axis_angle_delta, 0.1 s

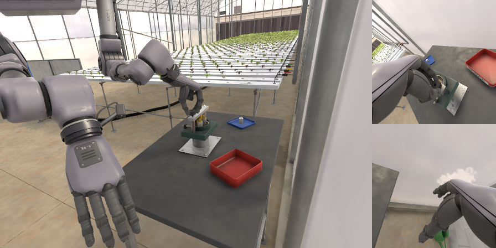R 623 -6 134, 0 0 -100, 100 0 0, 96, tips 15 -12 123, 26 105 124, 5 106 125, -16 106 122, -40 102 103. L 387 332 169, 0 0 -100, -3 -100 0, 18, tips 16 -30 124, 22 -64 125, 5 -63 124, -12 -42 56, -28 -40 51. Camera 928 -34 412, -77 48 -41, 56 83 -8

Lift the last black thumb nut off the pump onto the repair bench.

right position: 0.0 0.0 0.0
left position: 0.0 0.0 0.0; rotation: -0.21 0.70 -0.68 0.3; gripper: 0.3; thumb: 0.1 -1.8 -0.6; index: -0.1 1.2 -0.4; middle: 0.0 0.8 -0.3; ring: 0.0 0.0 0.1; little: 0.0 0.0 0.1
